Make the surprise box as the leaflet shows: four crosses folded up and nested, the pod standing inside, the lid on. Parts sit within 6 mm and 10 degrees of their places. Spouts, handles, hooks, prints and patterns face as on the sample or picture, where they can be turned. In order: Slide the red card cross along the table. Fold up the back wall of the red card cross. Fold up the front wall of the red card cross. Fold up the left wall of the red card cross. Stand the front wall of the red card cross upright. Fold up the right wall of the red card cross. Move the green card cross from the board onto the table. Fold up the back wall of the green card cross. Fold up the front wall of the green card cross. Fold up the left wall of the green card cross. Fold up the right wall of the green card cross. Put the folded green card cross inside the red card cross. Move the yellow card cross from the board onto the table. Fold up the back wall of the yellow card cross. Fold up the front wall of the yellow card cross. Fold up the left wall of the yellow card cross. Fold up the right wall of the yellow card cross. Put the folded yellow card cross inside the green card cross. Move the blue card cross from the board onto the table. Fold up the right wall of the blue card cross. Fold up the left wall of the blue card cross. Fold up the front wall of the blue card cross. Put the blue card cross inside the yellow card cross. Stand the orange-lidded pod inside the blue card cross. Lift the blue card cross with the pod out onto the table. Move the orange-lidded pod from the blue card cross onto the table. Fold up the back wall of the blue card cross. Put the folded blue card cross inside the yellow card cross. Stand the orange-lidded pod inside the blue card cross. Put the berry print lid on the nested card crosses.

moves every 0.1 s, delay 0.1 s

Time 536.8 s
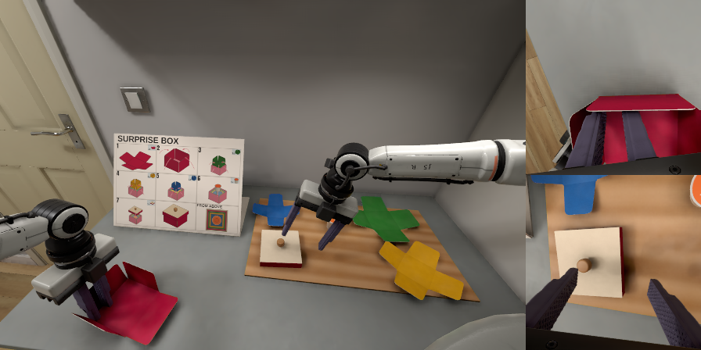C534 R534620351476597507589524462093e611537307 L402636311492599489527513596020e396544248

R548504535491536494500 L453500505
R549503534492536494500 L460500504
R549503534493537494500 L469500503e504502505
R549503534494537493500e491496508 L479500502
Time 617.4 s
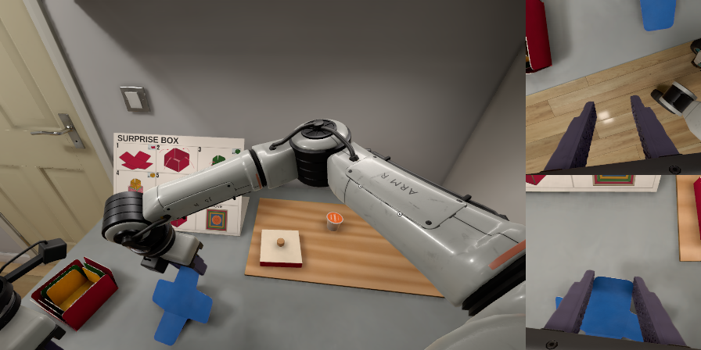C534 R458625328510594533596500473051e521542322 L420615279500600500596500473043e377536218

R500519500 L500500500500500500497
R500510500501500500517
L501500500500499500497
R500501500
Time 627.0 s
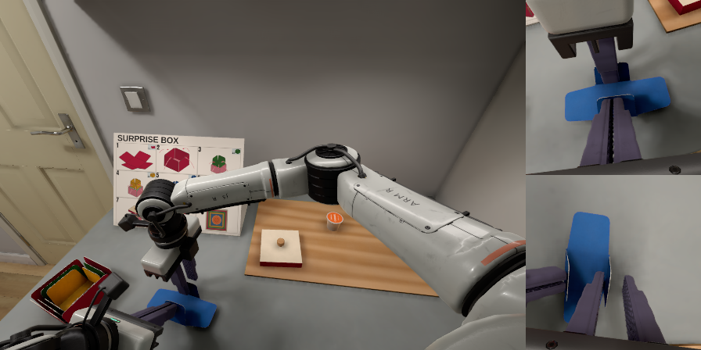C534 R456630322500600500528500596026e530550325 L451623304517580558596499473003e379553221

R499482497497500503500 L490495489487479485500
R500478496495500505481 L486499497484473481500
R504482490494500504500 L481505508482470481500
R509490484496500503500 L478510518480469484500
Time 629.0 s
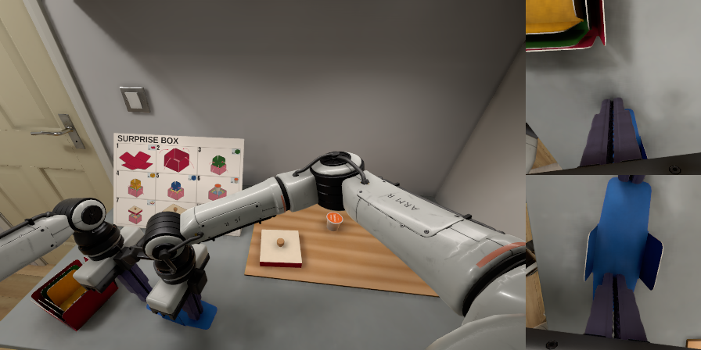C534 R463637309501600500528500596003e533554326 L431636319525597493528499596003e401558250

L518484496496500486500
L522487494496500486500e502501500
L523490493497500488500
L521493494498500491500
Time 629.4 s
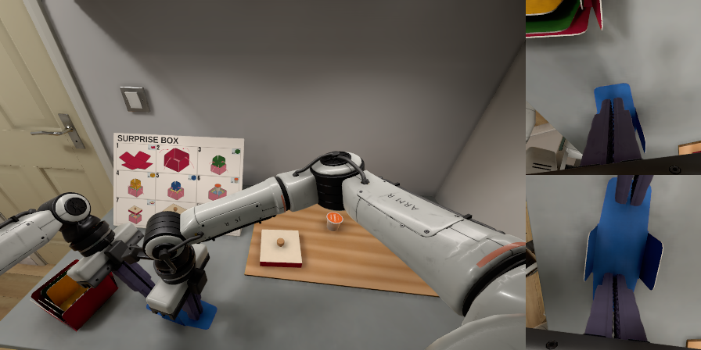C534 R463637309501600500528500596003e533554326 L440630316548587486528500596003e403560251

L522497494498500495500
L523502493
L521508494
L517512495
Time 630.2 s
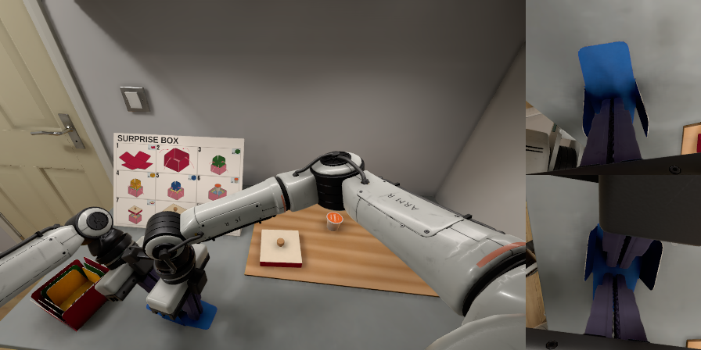C534 R463637309501600500528500596003e533554326 L455635312553583484528500596003e404565250

hold
hold
hold
L494491501
L488481503
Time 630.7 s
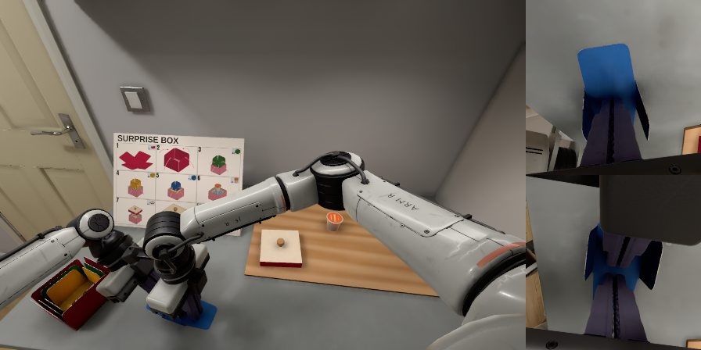C534 R463637309501600500528500596003e533554326 L454635312553583484528500596003e403565250

L481473506501500502500
L477471508503502505523
R501496500 L483480505507509506500
R501489500 L492492502511517505500e496487501
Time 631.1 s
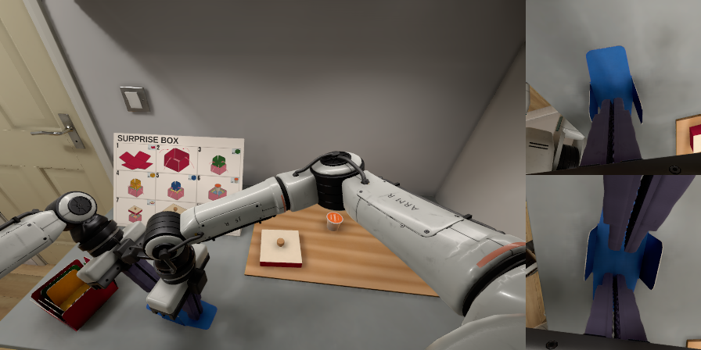C534 R463637309501600500528500596003e534554326 L446623314549586486531498595003e400558250

R505482499500500501500 L495496501516527507500
R511481496500500502500 L496495501519536509500
R519487495501500503500 L497496501519541510500
R525496493501500504500 L499497501517542510500
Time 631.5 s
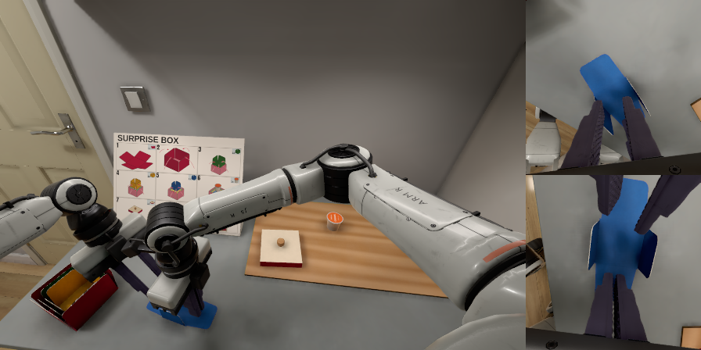C534 R466630308499600500528500596003e540550328 L444621315533594490571483568026e399553250

R528501492501500505500 L502498500515543511500e502490504
R526503492501500505500 L505500499513543512500
R518510495501500503500 L507504498510543512500
R509517497501500502500 L506510498507541512500e508493508
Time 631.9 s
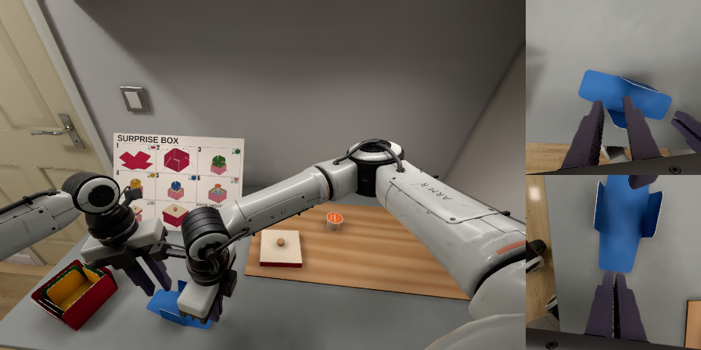C534 R477630304491600502529500596003e553551329 L445621315511599497599489506026e400550252

R503516499 L500524500504527509500
R498511501 L495536501501512504500
R493505503 L492532501
R490502503 L493521502
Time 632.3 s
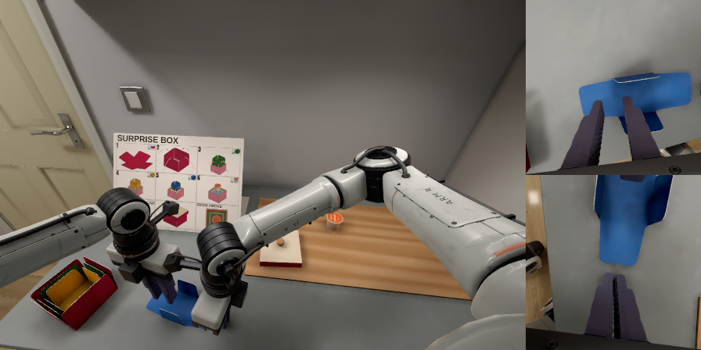C534 R478636304490599503529500596003e553554329 L445632314500600500596500471026e403553253

R492500501 L496513501
R497500501500500502500 L499509501
R498498502503500511500 L500505500
R496496502506500519500 L500504500500500500500
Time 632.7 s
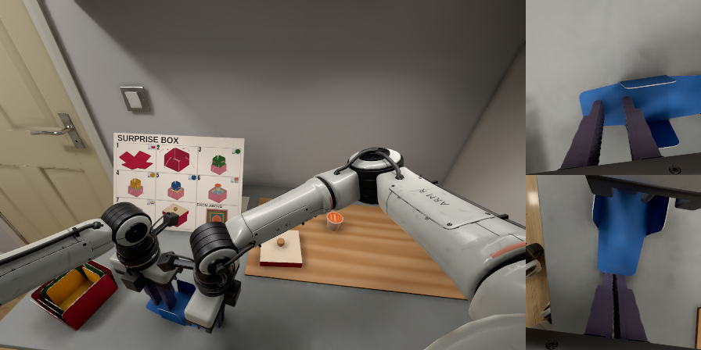C534 R476636305489599503529500596003e552554329 L443637315500600500596500472026e403555253

R494492502506500521500 L500504499
R490488503505500519500
R482488505505500519500
R476490507505500519500
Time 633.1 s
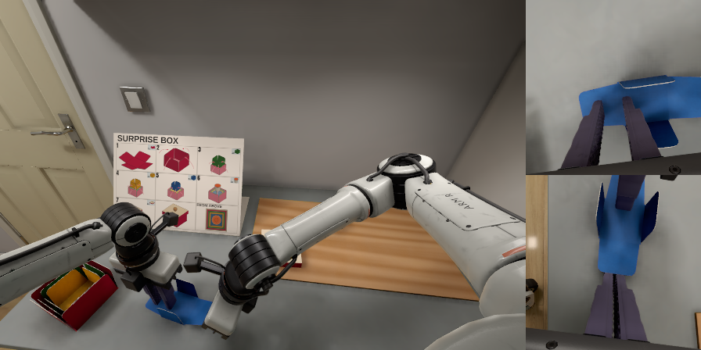C534 R472632306458590513529500596003e569558327 L443637316500600500596500471026e403555253

R476492507505500516500
R478493507504500513500
R478496507502500507500
R478501507501500502500
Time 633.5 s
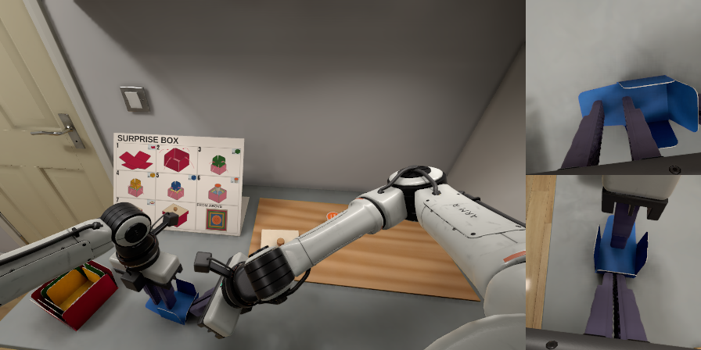C534 R462629309439577518529500596003e570562326 L443637316500600500596501471026e403555253

R480506506
R484509505
R490508503
R495506501 L501502499
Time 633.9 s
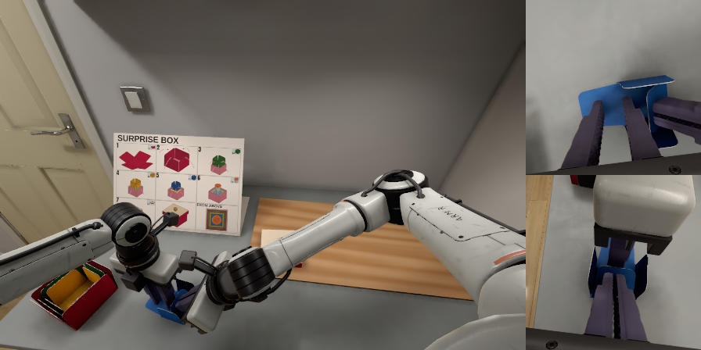C534 R454631311439577519528500596003e564564326 L443637316500600500596500471026e403555253

L501489499
R500502501 L501477499
R500505501 L500480500
R499508500
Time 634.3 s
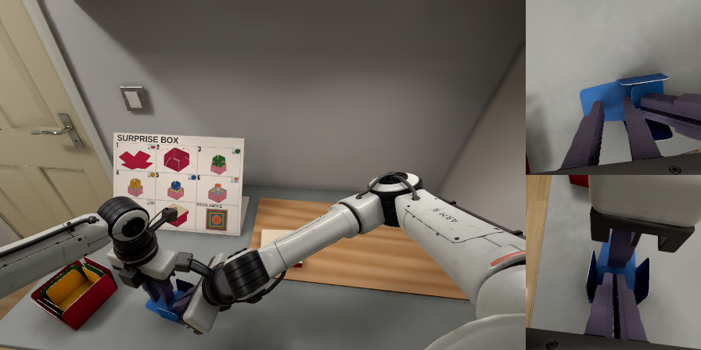C534 R453632312438577518528500596003e563565326 L443632315500600500596500471026e402553252

R499508500
hold
hold
R501498500 L500490500
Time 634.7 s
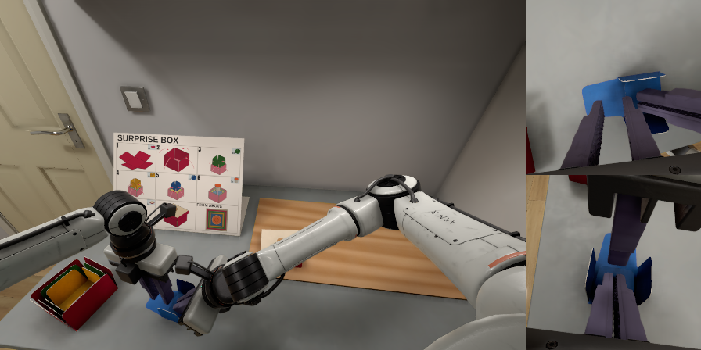C534 R452634312438576519528500596003e563566326 L443630315500600500596500471026e402552253

R501495500 L501480500500498499540e498487501
R501495500 L504476499499485498540
L508480497498471496540
L511488497497462495540
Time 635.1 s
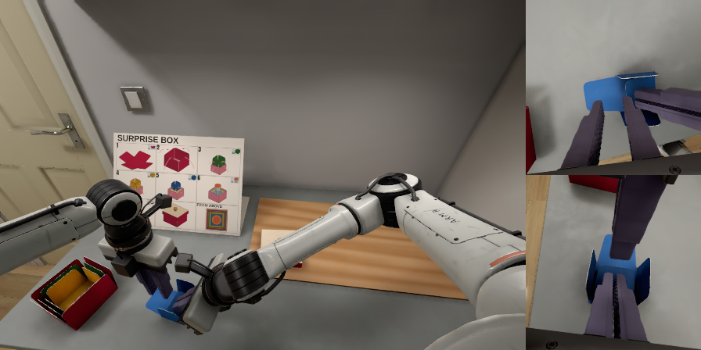C534 R453633312438577518528500596003e563565326 L444622315502600499599498487043e401548252

L512495496495458495532
L513499496494456495500e500504499
L513499496493455495500e500502500
L513499496492456495500e500503500
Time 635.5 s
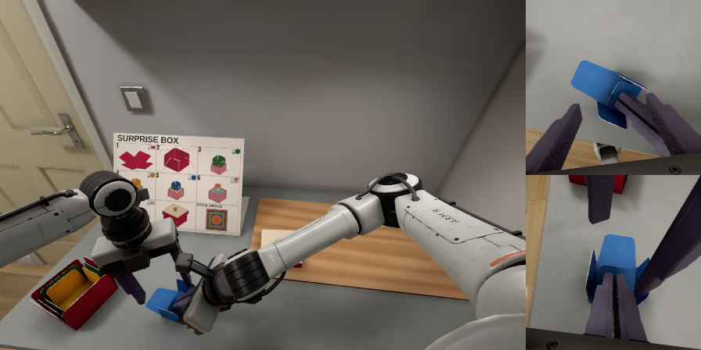C534 R453633312438577519529500596003e563565326 L450620313511599497586492550086e401550252

L513500497491457495500e500506499
L512506497491460496500e501507500
L510512497492466497500e500509498
R500500500 L506515498495480498500e501510499
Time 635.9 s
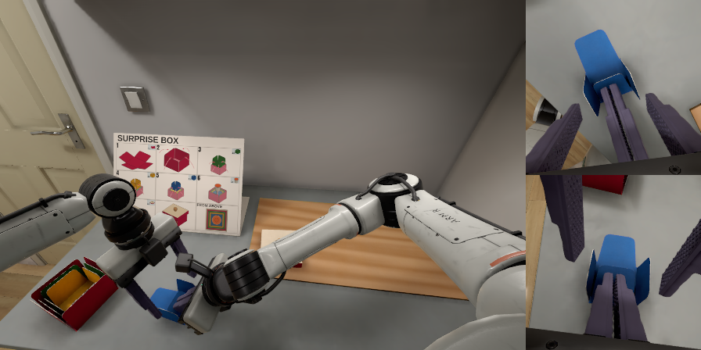C534 R453633312438577519529500596003e563565326 L455621312521598494539497592086e401553252

L501515499498494499460e501508499
L500510500
hold
hold
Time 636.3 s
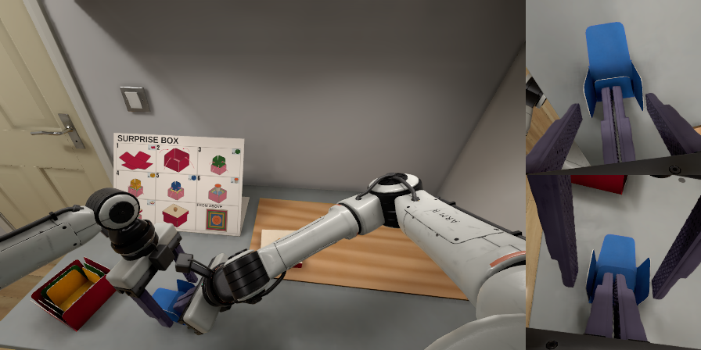C534 R453633312439577518529500596003e563565326 L456626311523597493529500596086e402555251

hold
hold
hold
hold
R502497499
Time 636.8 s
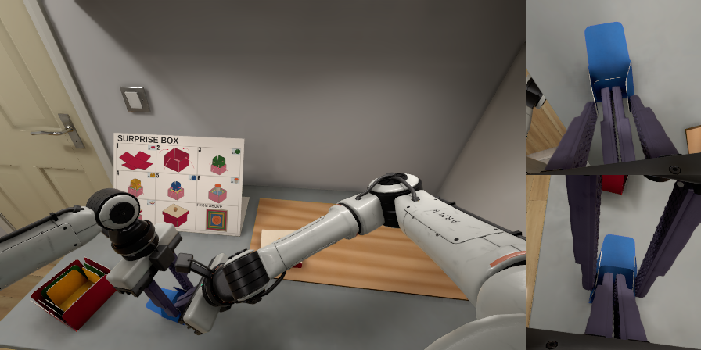C534 R453633312438577518529500596003e563565326 L456626311523597493529500596046e402555251

R505492498 L500500500500500500497
R515486496499500499500 L500500500500500500496
R525481493499500497500 L500500500500500500509
R532477491499500495500
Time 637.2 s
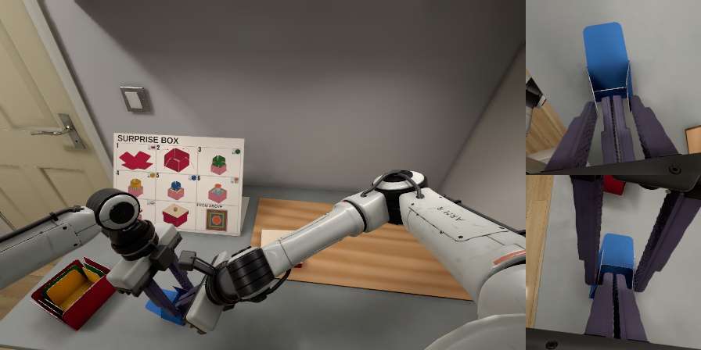C534 R458628310439578518529500596003e568561326 L456626311523597493529500596046e402555251

R534476490498500495500e522476501
R529482491498500495500 L500500500500500500497
R525490495497501493540 L500499500
R533493506494506491540 L500494500
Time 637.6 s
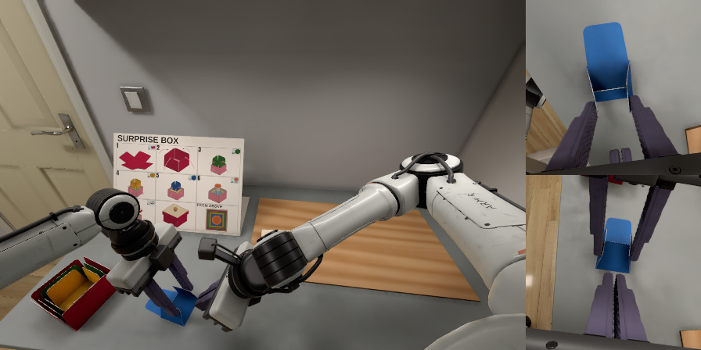C534 R471619306446582516529500596003e576553326 L456626311523597493529500596045e401555251

R544494517490512491540 L500487500500500500509
R549495527488517493540 L501476500500500500497
R549497536487521494540 L499467500500500500496
R548498539487523494529 L488461501500500500509
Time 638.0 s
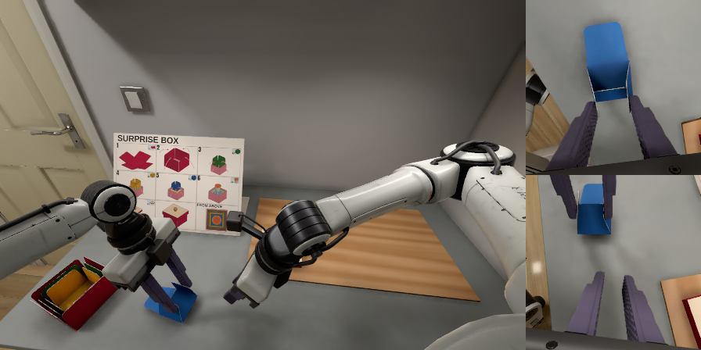C534 R491617315459590513549510587046e594546320 L456618311523597493529500596044e400550251

R548498539488523493500 L476463501500501500500
R548498539489524493500 L463475501500502500500
R547498539490524493500 L454489501499502500500e488491489
R547499539491524493500 L450497502499502500500e489494489
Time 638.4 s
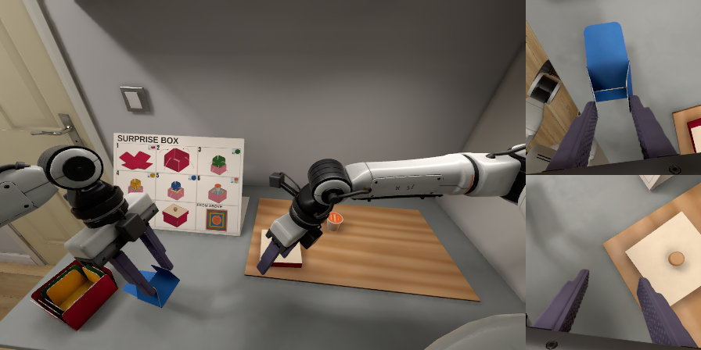C534 R512616333471595508577518561065e606543312 L444605312523597493531499595044e395545247

R548499539492525493500 L449500503500503500500e491495491
R549498539493525492500 L448501502500503501500e493499492
R548498539494525492500 L449500502500502501500e495498494
R547498539495525492500 L450501502500502501500
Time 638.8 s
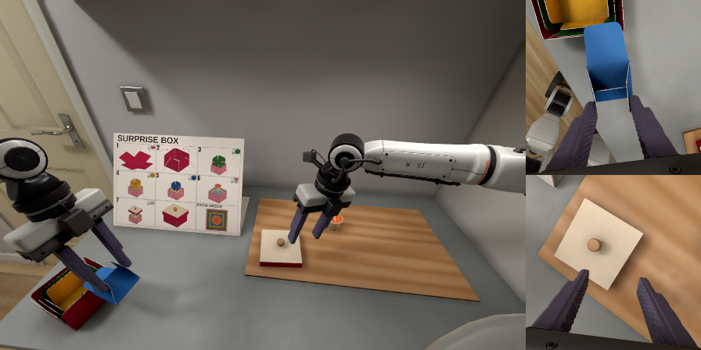C534 R531615348482598505594516530065e609542309 L424604313523597492534500594045e393544244

R547498539495524492500e497496505 L452500503500503501500
R543498535496522492500 L459500502
R536499530498519493500 L468501502500502501500
R525499521499514495500 L479500501
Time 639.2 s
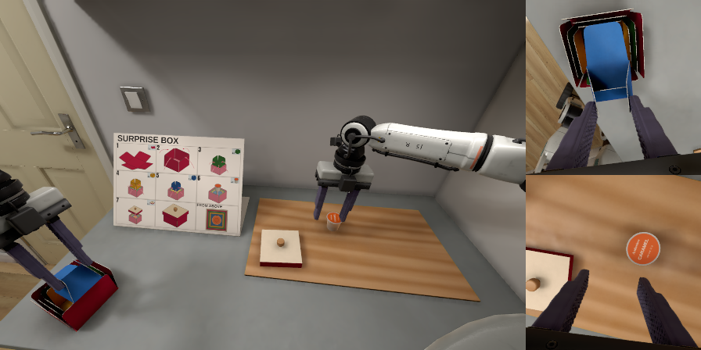C534 R554614366496600500599504489065e607541311 L401605314523597491537500593045e393542245

R516500513500508496500 L487500501
R507500506500504498500 L494500500
hold
L500500500
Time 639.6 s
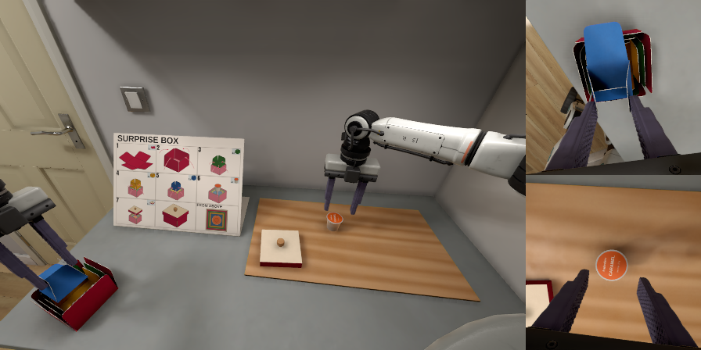C534 R560614371499600499597500477065e606541312 L396604314522597490538500592045e394542246

R500500500
hold
B503500500
B508500500
